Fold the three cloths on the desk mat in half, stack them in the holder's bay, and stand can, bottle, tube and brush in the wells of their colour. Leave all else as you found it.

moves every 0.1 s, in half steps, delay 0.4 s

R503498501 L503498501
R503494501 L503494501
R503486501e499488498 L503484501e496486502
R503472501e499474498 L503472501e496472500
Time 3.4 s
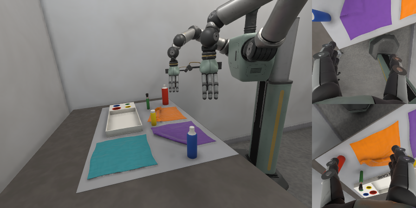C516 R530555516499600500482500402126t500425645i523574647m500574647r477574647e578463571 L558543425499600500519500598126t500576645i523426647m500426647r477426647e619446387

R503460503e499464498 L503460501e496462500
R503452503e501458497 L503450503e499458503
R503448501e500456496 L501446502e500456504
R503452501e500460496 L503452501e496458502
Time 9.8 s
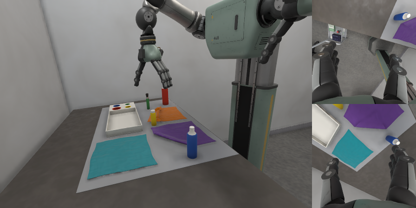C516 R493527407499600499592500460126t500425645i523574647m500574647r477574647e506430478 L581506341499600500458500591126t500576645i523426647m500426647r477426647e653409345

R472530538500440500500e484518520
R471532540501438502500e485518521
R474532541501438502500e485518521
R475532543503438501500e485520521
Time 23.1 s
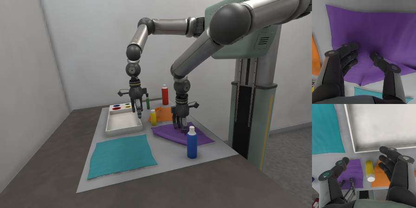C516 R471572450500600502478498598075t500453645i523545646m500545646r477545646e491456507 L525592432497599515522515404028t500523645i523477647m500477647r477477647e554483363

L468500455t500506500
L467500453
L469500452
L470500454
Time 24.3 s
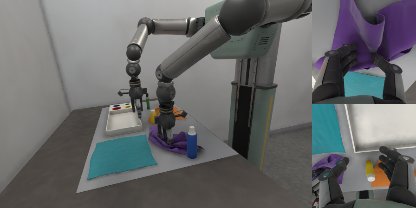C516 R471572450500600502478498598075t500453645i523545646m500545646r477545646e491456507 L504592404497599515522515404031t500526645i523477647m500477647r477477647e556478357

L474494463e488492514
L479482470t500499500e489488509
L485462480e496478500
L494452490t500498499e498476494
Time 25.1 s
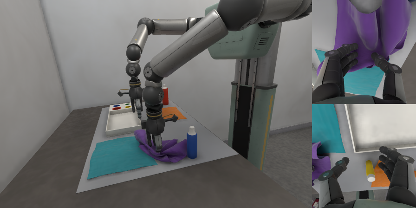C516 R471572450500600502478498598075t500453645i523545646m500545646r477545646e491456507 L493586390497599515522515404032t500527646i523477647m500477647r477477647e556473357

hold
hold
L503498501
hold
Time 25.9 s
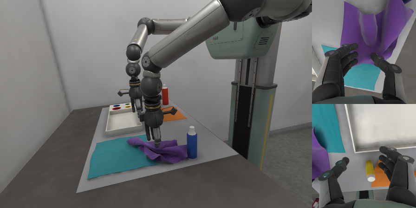C516 R471572450500600502478498598075t500453645i523545646m500545646r477545646e491456507 L493581389497599514522515404030t500525645i523477647m500477647r477477647e556471356

L554496547496500500500t500509500i500490500m500490500r500490500
R504498498 L569496562494500500500t500511500i500489500m500489500r500489500
R509502485 L578496572493500499500t500512500i500488500m500488500r500488500e499494503
R518506464 L583496574495500498500t500513500i500488500m500488500r500488500
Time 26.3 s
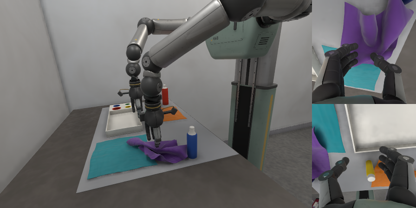C516 R471572450500600502478498598075t500453645i523545646m500545646r477545646e491456507 L495581391497599514522514404032t500526645i523476647m500476647r477476647e557470355

R530510442 L580496573495500498500t500512500i500489500m500489500r500489500
R545514427 L582498572495500498500
R564516425 L583496574495500498500e480510530
R574516434 L580496573495500498500e475506539
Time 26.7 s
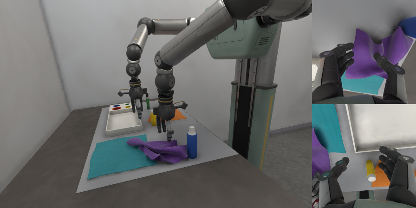C516 R472572448500600502478498598075t500453645i523545646m500545646r477545646e491457503 L510580405498600509522510403055t500537645i523464647m500464647r477464647e557470354

R582516448 L578496573493502499500
R581516466 L573496565
R567510479 L556496550497500499500
R546506490 L536498535497500499500
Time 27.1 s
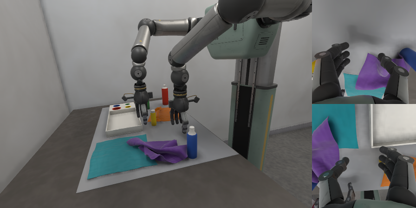C516 R483576433500600502478498598075t500453645i523545646m500545646r477545646e493462490 L528580421499600506523506403073t500546645i523455647m500455647r477455647e553472360

R524502494 L518498518
hold
hold
hold
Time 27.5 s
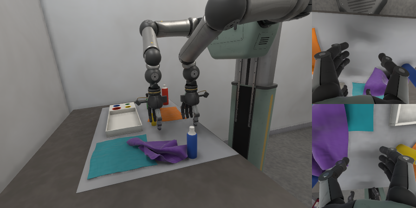C516 R498579426499600502478498598075t500453645i523545646m500545646r477545646e495465484 L541579434499600502522502403074t500547645i523455647m500455647r477455647e549474369

R492500490504502498500t500501500i500498500m500498500r500498500 L490500491502500504500t500498500i500502500m500502500r500502500
R479500476508506499500t500504500i500494500m500494500r500494500 L474500480506502508500t500495500i500505500m500505500r500505500
R467502462513508501500t500508500i500491500m500491500r500491500 L455500465511504515500t500491500i500509500m500509500r500509500
R461504453515508500500t500511500i500489500m500489500r500489500 L439500454513504521500t500489500i500511500m500511500r500511500e538492436
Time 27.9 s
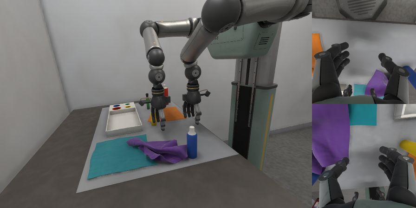C516 R500579425500600502478498598075t500453645i523545646m500545646r477545646e495465484 L543579435500600502522502402074t500547645i523455647m500455647r477455647e548475370

R467502457515508500500t500512500i500488500m500488500r500488500 L428500448514506524500t500488500i500512500m500512500r500512500e547494431
R477500471511506500500t500512500i500488500m500488500r500488500 L426500448515506526500t500488500i500512500m500512500r500512500e553500430
R490498487t500512500i500488500m500488500r500488500 L430502451514506524500t500488500i500512500m500512500r500511500e554506436
R497498499t500511500i500495500m500495500r500495500 L437500457512504523500t500497500i500502500m500502500r500502500e549508447
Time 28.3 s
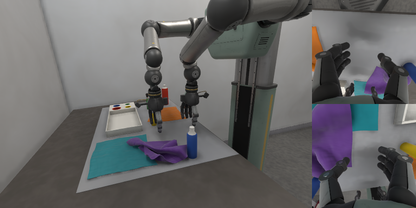C516 R494580419500600509482491598065t500457645i523539646m500539646r477539646e501468472 L535580430492599507520508402063t500542645i523460647m500460647r477461647e554474359

Rt500505500i500495500m500495500r500495500 L452500468510502518500t500493498i500503499m500503499r500504499e537506463
Rt500501500i500499500m500499500r500499500 L467500479505502513500t500498500i500502500m500502500r500502500
Rt500503499i500497500m500497500r500497500 L485500491t500498500i500502500m500502500r500501500
Rt500502500i500499500m500499500r500499500 L497498499501500502500t500496500i500502500m500502500r500502500
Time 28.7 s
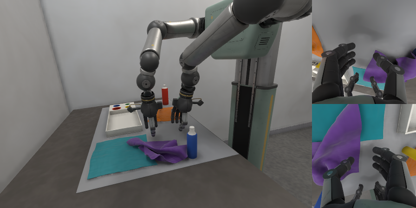C516 R490580414502599516486485598039t500469645i523526646m500526646r477526646e506470464 L519580418475595518513521403037t500529645i523474647m500474647r477474647e565474346

Rt500503499 Lt500498500i500502500m500502500r500502500
Rt500506499i500498500m500498500r500498500 L502498504t500497500
Rt500501500i500500501m500500501r500500501 Lt500499500i500501500m500501500r500501500
Ri500500501m500500501r500500501
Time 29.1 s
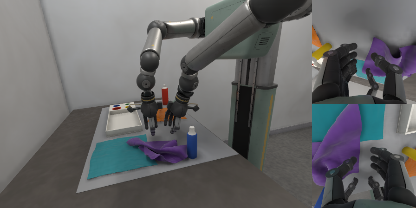C516 R490580414501599515486485598032t500473645i523523646m500523646r477523646e506470464 L512580414468592521510526404033t500527645i523475647m500475647r477475647e568474343

R502498504i500501500m500501500r500501500 L502500504t500501500
hold
R502498504 L500498504
hold
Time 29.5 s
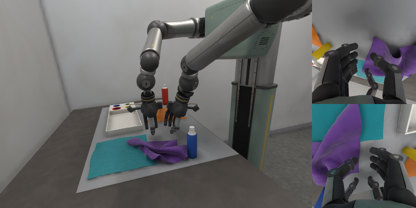C516 R490580414501599515486485598029t500476645i523523647m500523647r477523647e506470464 L512580414468592522510526404029t500524645i523477646m500477646r477477646e568474343

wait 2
R502512504 L501514502
R502528504 L500528500
R502538504 L500538500
R502540504 L498540501
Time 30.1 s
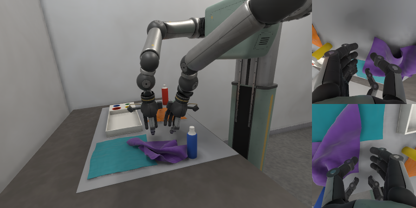C516 R490580414501599515486485598029t500476645i523523647m500523647r477523647e506470464 L512580415468592522510526404030t500525645i523477646m500477646r477477646e568475343

R502532504 L500532500
R503524503e509532496 L500522500
R502518504 L502516504
R502514504 L502514504
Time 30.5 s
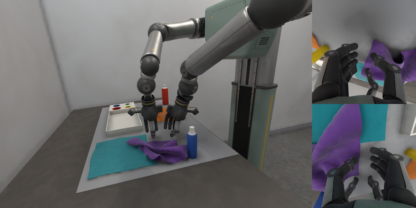C516 R489587414501599515486485598029t500476645i523523647m500523647r477523647e508475463 L512587414468592522510526404030t500525645i523477646m500477646r477477646e567480345

R501508502 L501510502
hold
Rt500498501 Lt500501501
Rt500497501 Lt500502502
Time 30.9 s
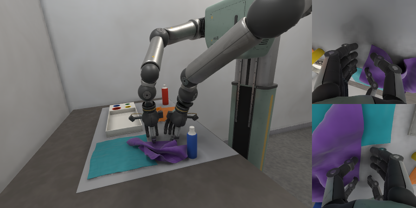C516 R490592414501599515486485598029t500476645i523523647m500523647r477523647e509480462 L511591414468592521510526404030t500524644i523477646m500477646r477477646e567482345

R501504508t500496502 L503508507
R505504517 L506508519t500503502
R512504528t500496502 L511508530
R515504537 L517508541t500502502
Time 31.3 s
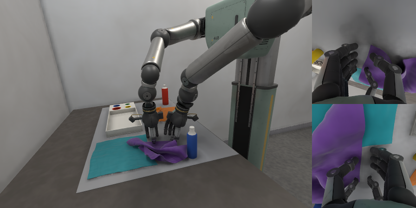C516 R490592414501599515486486598028t500478644i523523647m500523647r477523647e509480462 L511592414467592521510525404028t500523644i523477646m500477646r477477646e567483346

R520506542502500499500 L522510547504502498500e486512519
R520506544 L523510549t500498501
R521506545t500504500 L525510548t500496500
R519506544t500505499 L524510546t500494500
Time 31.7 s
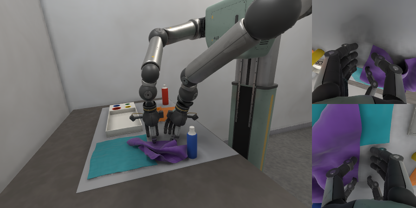C516 R491592417501599514486486598033t500472646i523523647m500523647r477523647e505478467 L512591417467592520510524404033t500528645i523477646m500477646r477477646e566483347

R518506542t500506499 L523510545t500493499
R520506542t500507499 L525510544t500493499
R521504539t500508499 L525508544t500493499
R523504538t500508499 L526506541t500494499
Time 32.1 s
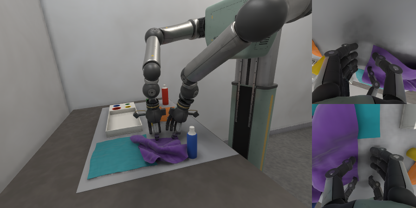C516 R494592424500599513486487598035t500470646i523523647m500523647r477523647e501477474 L515591425467592519509524403034t500529646i523477646m500477646r477477646e562484351

R524504536t500507499 L525506539t500495499
R525502535t500506499 L526504537
R525502533t500504499 L527504534e493510514
R526502530 L528502531e493508514
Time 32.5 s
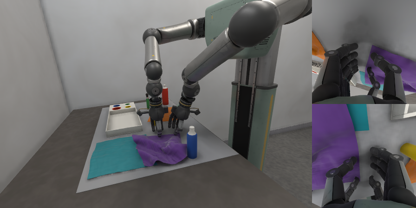C516 R498592431501599514486487598031t500474645i523523647m500523647r477523647e498476480 L519591432467592520510525404029t500524645i523477646m500477646r477477646e561487355

R527500528t500501499 L528502531t500500501e494512516
R529500529 L528502531e495514513
R527500528t500499500 L528502531t500502501e494514516
R524500527t500498500 L528502531e492512518
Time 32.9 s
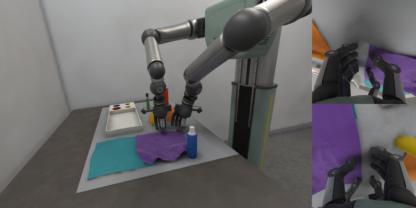C516 R502593437501599514486486598026t500479644i523523647m500523647r477523647e496476484 L524592439467592521510525404027t500521644i523477646m500477646r477477646e559489358

R525500524t500497501 L528502531t500503500
R526500526t500497501 L530502531
R526500526t500497501 L530502531t500503500
R526500526 L528502531
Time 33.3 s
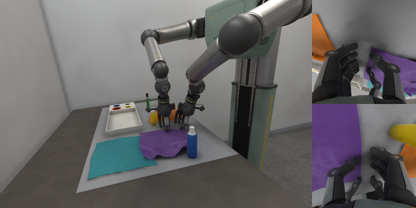C516 R508593443501599515486486598027t500479644i523523647m500523647r477523647e495476488 L529592445467592521510526404027t500522645i523477646m500477646r477477646e557491362

R526502526t500498501 L528502530502500499500
R526502526 L530502531
R529502527 L530504531
R529502529 L528502531e493512525
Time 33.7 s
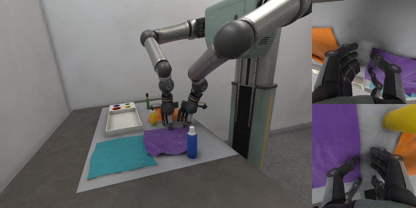C516 R513592448501599515486486598029t500476645i523523647m500523647r477523647e494476491 L534591451467592521510525404030t500525645i523477646m500477646r477477646e555494366

R527500528 L528500531e491510525
R521490524 L523490525t500500501
R515476515 L518476516
R509454505t500501500 L508454508t500499500
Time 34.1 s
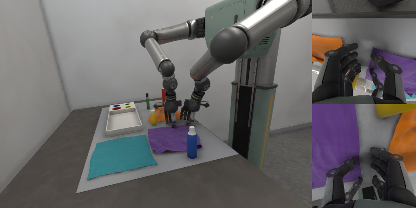C516 R518592453501599514486486598031t500474645i523523647m500523647r477523647e493476495 L539591457467592521509526404031t500525645i523477646m500477646r477477646e554497371

R503440501 L503440503
R500444500 L503444501
R502458499 L500458500
R502476499 L500476500
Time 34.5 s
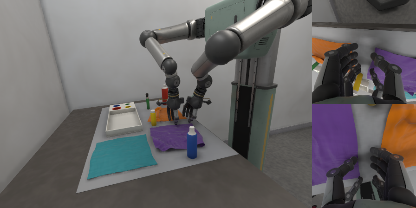C516 R521587457501599515486486598031t500474645i523523647m500523647r477523647e492473497 L542586461468592522510526404031t500526645i523477646m500477646r477477646e552496375

hold
R502498499
hold
hold
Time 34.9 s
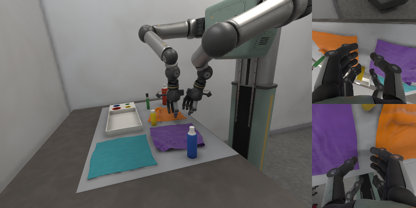C516 R521578456501599515486486598030t500475645i523523647m500523647r477523647e491467499 L542577461468592522510526404030t500525645i523477646m500477646r477477646e550492375

hold
R502500499 L504498498
hold
hold
hold
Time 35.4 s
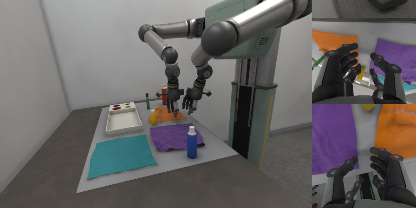C516 R521578456501599515486485598030t500475645i523523647m500523647r477523647e491467499 L542577461468592522510526404030t500525645i523477646m500477646r477477646e550491375

R491500484498502501500t500497500i500503500m500503500r500503500
R478500468496502502500t500494500i500506500m500506500r500506500
R461500449494502502500t500490500i500510500m500510500r500510500
R449502430492504501500t500488500i500511500m500511500r500511500 L503500497t500502500i500498500m500498500r500498500
R443504420490506502500t500487499i500512500m500512500r500512500 L500500485497502497500t500505500i500495500m500495500r500495500e500488489
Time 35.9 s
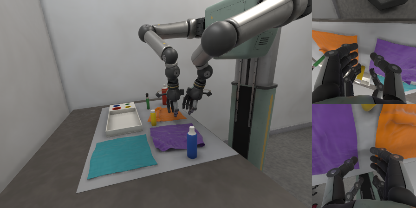C516 R521578456501599515486485598030t500475645i523523647m500523647r477523647e491467498 L542577461468592522510526404030t500525645i523477646m500477646r477477646e550491375

R438504420490506502500t500487500i500512500m500512500r500512500 L498500468494502492500t500509500i500491500m500491500r500491500e504480483
R441502421490504502500t500489500i500511500m500511500r500511500 L495502448490502487500t500511500i500489500m500489500r500489500e508476466
R447502429490504502500 L494504429486504482500t500512500i500488500m500488500r500488500e511472459
R460500445492504501500 L493504416484506476500t500513500i500488500m500488500r500488500e514468455
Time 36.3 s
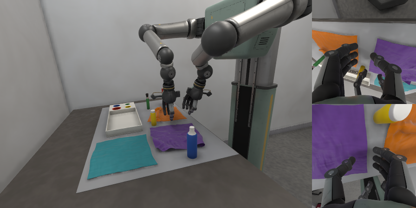C516 R511579443501600510489490599049t500466645i523533647m500533647r477533647e492468493 L543577460468592522510526404031t500525645i523476646m500476646r477476646e550490375

R474500463 L492504412483506475500t500513500i500488500m500488500r500488500e513468460
R487500484 L493504416484504476500r500492500
L495504426485504480500
L495502446489504485500
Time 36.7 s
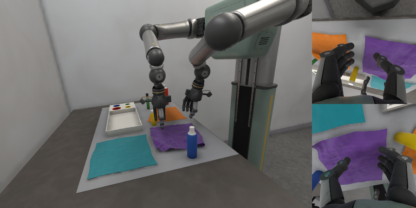C516 R498579427500600503493497600072t500455645i523544647m500544647r477544647e495469486 L541578447479597514509516402054t500536645i523465647m500465647r477464647e552484367

L496502465494502490500t500501500
R503498501 L499500483495502493500
hold
hold
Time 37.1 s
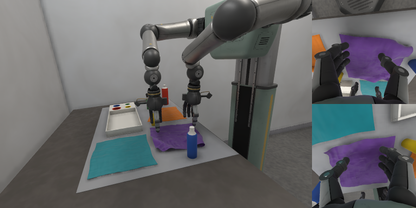C516 R496580423500600502493498600074t500453645i523545647m500545647r477545647e495469485 L540579430496600504508504400074t500546645i523455647m500455647r477455647e554480361

hold
hold
R503514501 L501516502501498502500
R504532500498498501500 L497534503501496502500
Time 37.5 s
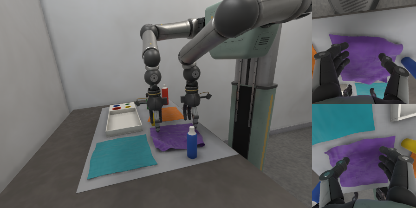C516 R496580423500600502493498600074t500453645i523545647m500545647r477545647e495469485 L539579426500600501507501400074t500547645i523455647m500455647r477455647e554479361

R506544500498496501500 L496544502500496500500
R506544498500494500500 L494546502500496500500
R506536500 L498538501500496500500
R504526500 L500524500
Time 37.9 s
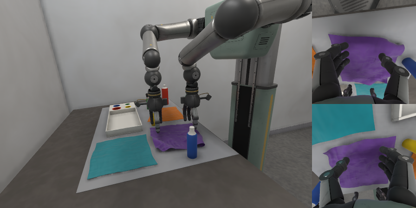C516 R496583423500600502493498600074t500453645i523545647m500545647r477545647e496472484 L539583426500600502508502400074t500547645i523455647m500455647r477455647e555482361

R503518501 L501518502
R503516501 L501516502
L503510501
R503504501
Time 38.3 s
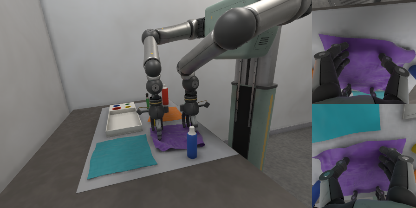C516 R497591423500600502490498599074t500453645i523545647m500545647r477545647e497477482 L538591426500600502511502401074t500547645i523455647m500455647r477455647e555487362

hold
Rt500499500 Lr500499500
Rt500501500i500498500m500498500r500498500 Lt500498500i500502500m500502500r500502500
Rt500503500 Lt500497500
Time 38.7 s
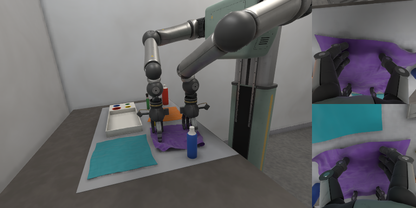C516 R497593423500600501490499599074t500454645i523545647m500545647r477545647e497478482 L538593427500600501510501401075t500547645i523455646m500455647r477455647e555489363

Rt500509500i500495500m500495500r500495500 Lt500491500i500505500m500505500r500505500
Rt500515499i500492500m500493500r500493500 Lt500485499i500508500m500508500r500508500
Rt500516498i500491499m500492499r500492499 Lt500484499m500508500
Rt500516497i500491499m500492499r500493499 Lt500484499i500509500m500508500r500508500
Rt500515497i500491499m500491499r500492499 Lt500485498i500509499m500508499r500509499e501498497
Rt500513498i500491500m500492500r500492500 L501506502503500501500t500486498i500510499m500509499r500510499
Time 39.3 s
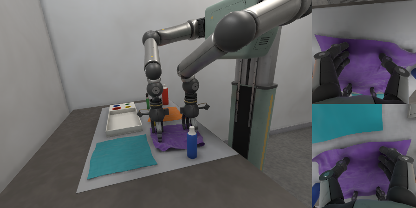C516 R497593422500600501490499599070t500455645i523544647m500543647r477543647e497478482 L538593427500600501510501401073t500547645i523455646m500456647r477456646e555489363

R502502504503500501500t500511499i500491500m500492500r500492500 Lt500486498i500510499m500509499r500510499
Ri500491500m500493500r500493500 L502504504t500486498i500509500m500508500r500508500
Rt500504500m500494500 Lt500486498i500508500m500506500r500507500
Rt500501501 Lt500487498i500507500m500506500r500506500
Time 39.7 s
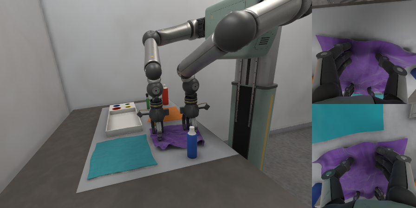C516 R497593423500600501490499599047t500469643i523536646m500534646r477534646e497478482 L538593426500600501510501401054t500536644i523463646m500464646r477464646e555488363

Ri500495500m500496500r500497500 Lt500489498i500508499m500506499r500506499
R502502499502500499500t500499501m500497500 L502504499502498499500t500494499m500505499r500505499
Rt500500501i500496500m500497500 Lt500497500i500506500m500505500r500505500
Rt500505499i500494499m500496499r500495499 L502502495500500500500t500500501m500503500r500503500
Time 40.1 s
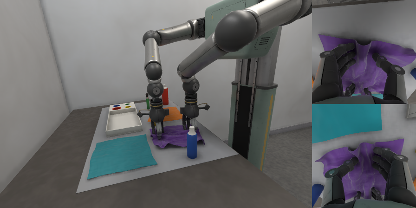C516 R497594423499600503490497599034t500477643i523530646m500529646r477528646e498478481 L538593427499600502510502401036t500526643i523471646m500472646r477473646e556488363

R501502502t500508498i500493499m500494499r500494499 Lt500499501m500503500r500503500
R501502502503500501500t500509498i500493499m500494499r500493499 L503502497500500500500t500495499i500507499m500505499r500505499
Rt500509498i500494499m500494499r500494499 Lt500494499i500509499r500506500
Rt500508498i500495499m500495499r500495499 L504504498503500501500t500493498m500505499r500506499
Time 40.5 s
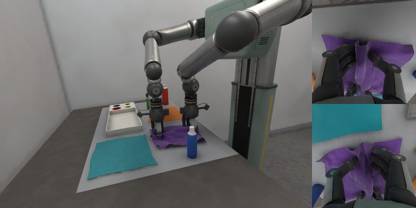C516 R497593423500600503490497599030t500477643i523526646m500525646r477526646e498478480 L538594427500600504511504401024t500519642i523475646m500477645r477477645e556489362

R503500501502500499500t500506499i500494500m500495500r500495500 Lt500494499i500508499m500505500
Rt500505499i500494499m500496500r500496500 Lt500494499i500508499m500505500r500505499
R502500499503498501500t500504499m500496500r500496500 L503502497500500500500t500495499i500508499m500504500
Rt500504500i500494499m500496500r500496500 Lt500496499i500509499m500504500r500504500
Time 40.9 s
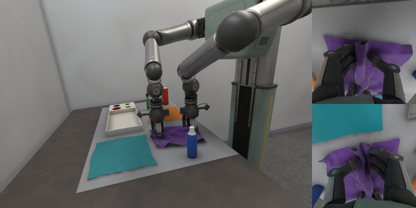C516 R497594423499600504490496599016t500485641i523520645m500519645r477519645e498478480 L538594427500600505511505401017t500516642i523478646m500481645r477482645e557489361

R501500497503500501500t500504500r500496500 L502502495503502501500t500496499m500504499r500504500
Ri500495500m500497500 Li500508499r500504500
R502498499504500500500t500504499i500496499m500496499r500495499 L503502497503500501500t500497499i500508498m500503499
Rt500504499i500496500r500494499 L504500498t500497500m500503500r500503500
